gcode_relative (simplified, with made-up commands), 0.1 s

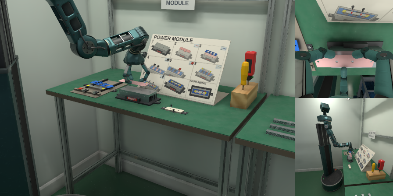R 426 203 872, -1 -1 -100, 21 -98 0, 48, tips 0 -32 138, 27 16 139, -30 17 139. Base. Camera 159 -1182 1303, 22 91 -34, 97 -24 -1

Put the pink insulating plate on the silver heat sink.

G91 G1 X3.0 Y-10.2 Z-2.6 A0.0 B-0.1 C0.2 S33.6
